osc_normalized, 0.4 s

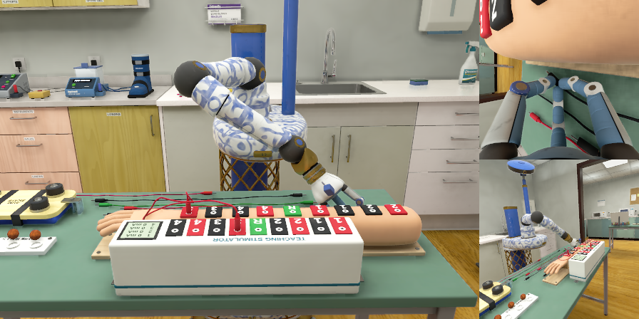R 511 264 814, 38 63 -68, -36 -58 -73, 6, tips 0 -15 147, 8 3 144, -8 3 144. Base. Camera 1356 -24 1297, -94 -1 -34, -1 100 -2

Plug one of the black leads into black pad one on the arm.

[0.000, 0.000, 0.024, 0.000, 0.000, 0.000, 1.00, 0.000, 0.000, 0.000, -0.008, -0.002, 0.000, 0.000, 0.000, 0.000, 0.000, 0.000, 0.000]
